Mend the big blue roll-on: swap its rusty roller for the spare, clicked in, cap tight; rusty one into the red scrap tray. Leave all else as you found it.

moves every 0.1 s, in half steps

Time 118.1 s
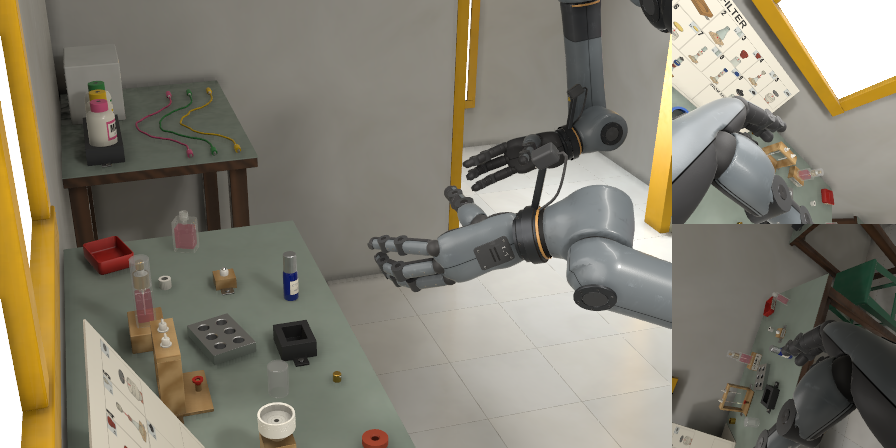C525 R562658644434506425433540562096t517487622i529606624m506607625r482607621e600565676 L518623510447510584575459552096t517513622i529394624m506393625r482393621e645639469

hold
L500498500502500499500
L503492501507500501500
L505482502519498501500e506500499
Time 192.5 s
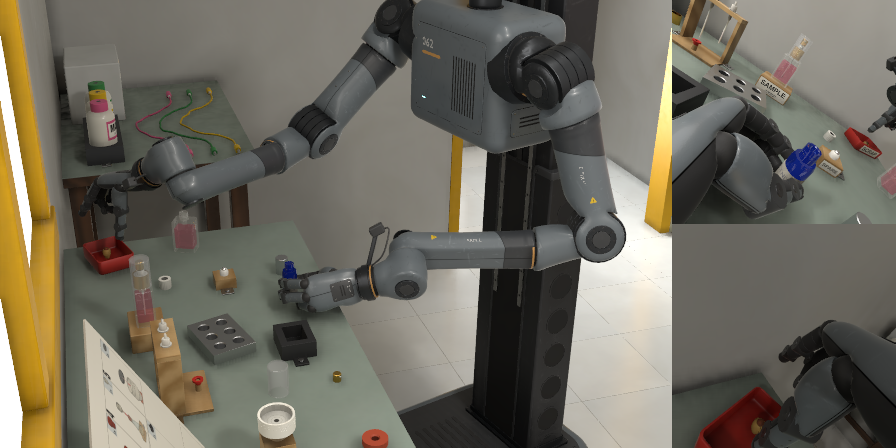C525 R375698674466594498423473558060t517495624i528600625m506543586r487540567e479669719 L471713634433534566570501571019t516475623i525439625m506440624r486457556e608687634

Rm500499491
R499500503m500500495
hold
hold
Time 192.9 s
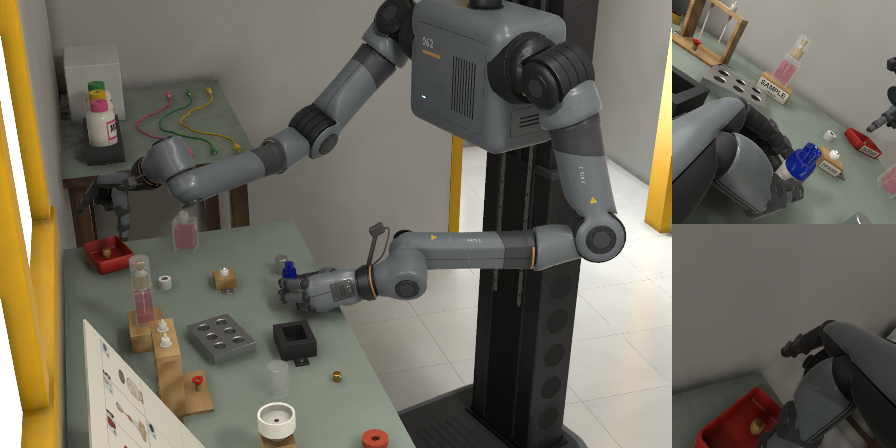C525 R375697674466594498423473558070t517487622i529604624m506543576r487540567e479669720 L471713634433534566570501571019t516475623i525439625m506440624r486457556e608687634

hold
R499500498
R501500497500498500500t500509502i500497501
R514500492504486498500t500515502i499491501
R530502488505472497500t500516498i499488501
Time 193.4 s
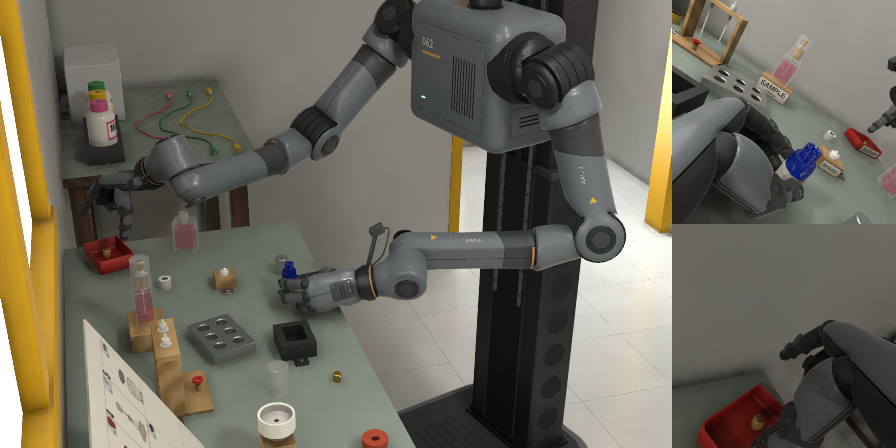C525 R377697673467594497419473551055t517498624i528597626m506544575r487540567e480670721 L471713634433534566570501571019t517475623i525439625m506440624r486457556e608687634

R547502481508454493500t500512494i499489499e527536554
R560502476510440493500t500511487i499490493e531538565
R565500474511434492500t500511487i499489487e530532563
R566500471511434492500t500511491i500489486e525524559
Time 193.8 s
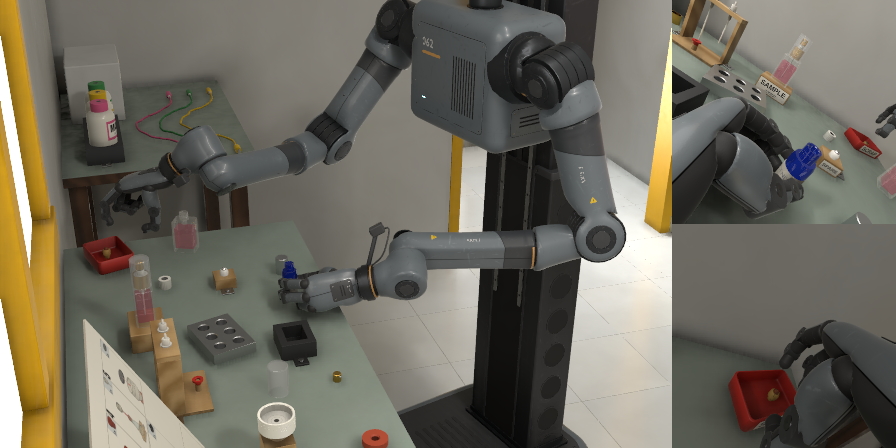C525 R388697668472596492405474515034t517513612i527583618m506544575r487540567e486678733 L471713634433534566570501571019t516475623i525439625m506439624r486457556e608687634

R566502471511434492500t500510496i499490491e517514557
R564502472511434492500t500507498i499490496e509506554
R563500470511432492500t500505499i500494499e500498550
R565500469511432492500i500495500e491490546
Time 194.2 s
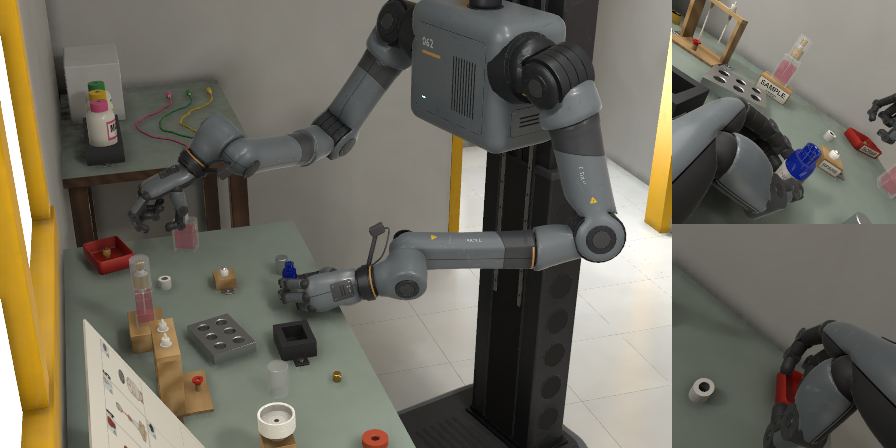C525 R405697661483598489411480459017t517523607i526570609m506544575r487540567e488679745 L471713634433534566570501571019t516475623i525439625m506440624r486457556e608687634

R566502471511434492500t500501500i500495500e484484541
R566502471511434492500
R565500469511432492500t500502500
R563498470511434492500t500499500
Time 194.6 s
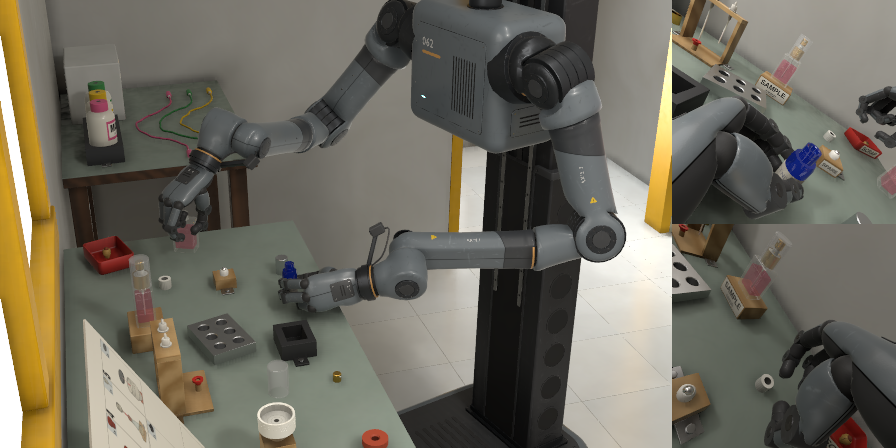C525 R418698655491599491436487424014t518525608i526566609m506544575r487540567e484675752 L471713634433534566570501571019t516475623i525439625m506439624r486457556e608687634

R563500470513434491500t500501500i500497499m500500499r500500499
R562502471511434492500i500501500m500501500r500500501
R558514473510440493500i500499500m500501500r500500501
R548528479510450493500t500502500i500501500m500500501
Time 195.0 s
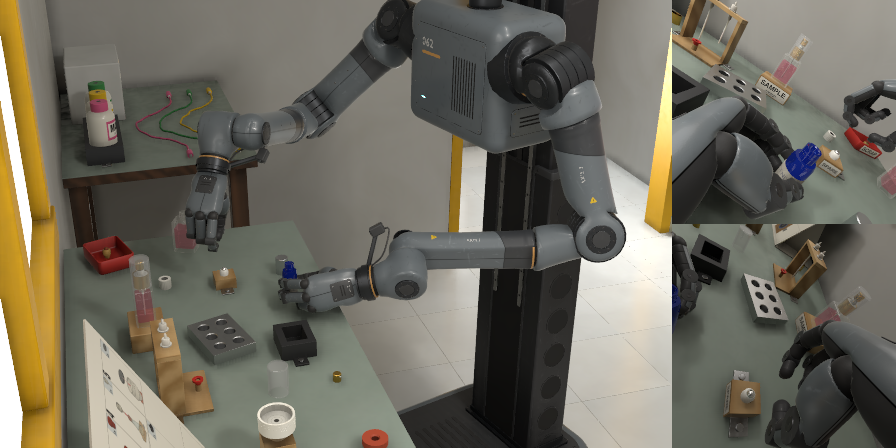C525 R434700649498600498483498401013t518526608i526565609m506544575r487540567e478670752 L471713634433534566570501571019t516475623i525439625m506440624r486457556e608687634

R526540488506472494500
R507546496i500501500 L500506500
R500532500
R500510500500500500500
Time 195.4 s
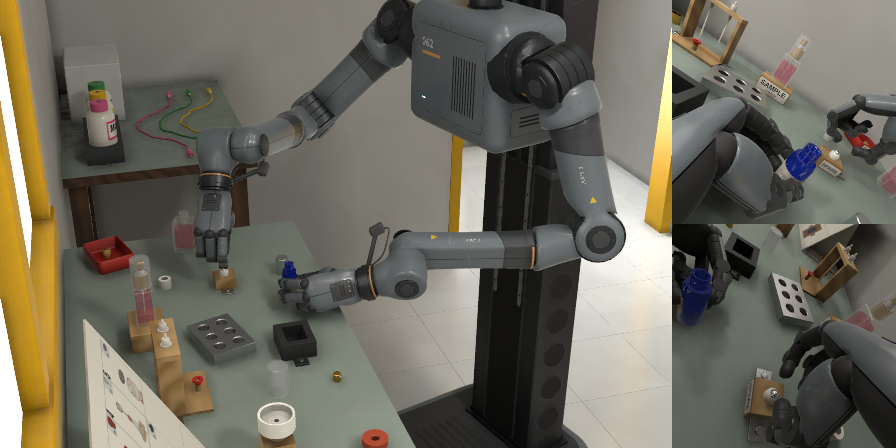C525 R436707648500600500491500400011t518527608i526565609m506544575r487540567e478670751 L471713634433534566570501571019t516475623i525439625m506440624r486457556e608687634

hold
hold
R496506497
R495512496
R496520493499498498500
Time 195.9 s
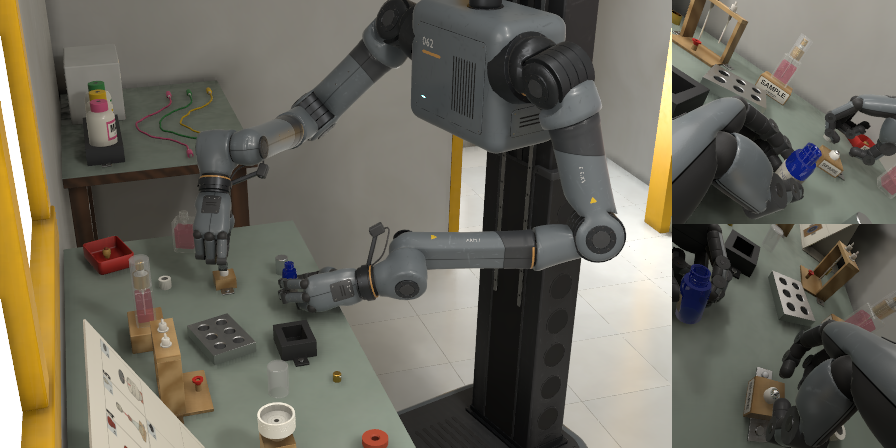C525 R436708648500600500491500400011t518527608i526565609m506544575r487540567e478670750 L471713634433534566570501571019t516475623i525439625m506440624r486457556e608687634

R496526493
R497526495
R499522498
R500516500
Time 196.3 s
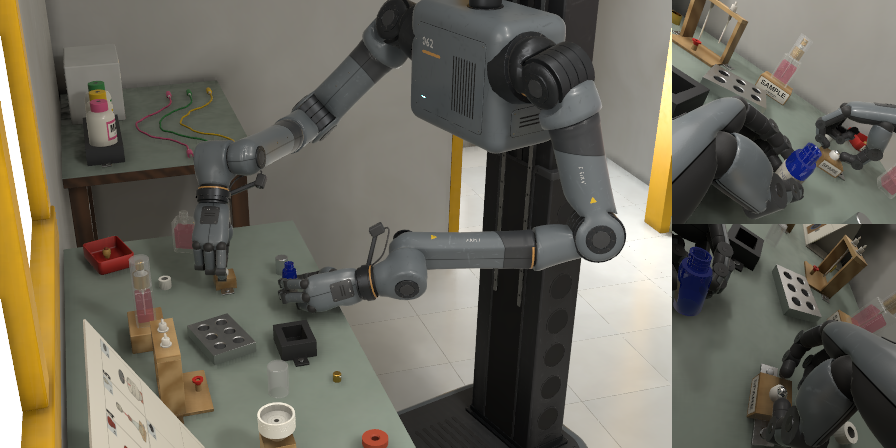C525 R435714647501600500492500400011t518527608i526566609m506544575r487540567e478671749 L471713634433534566570501571019t516475623i525439625m506440624r486457556e608687634

R500510500
R500508500
hold
hold
R500504500t500505501i500496501
